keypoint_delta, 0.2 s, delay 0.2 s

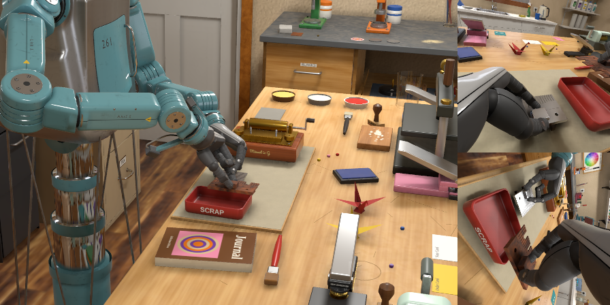R 17 649 1497, 54 82 -20, 27 6 96, 8, tips 16 30 124, 16 62 126, 7 45 63. L 4 717 1697, -19 64 -74, -97 -1 24, 9, tips 15 -29 124, 16 -62 125, 6 -44 69. Base. Camera 755, 1 36 93, 100 -2 0

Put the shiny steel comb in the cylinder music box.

R500499500502501508498500493t501515496i502484495m500500500 L500483501509501497493501502t500493498i501507498m500500496 B500500500
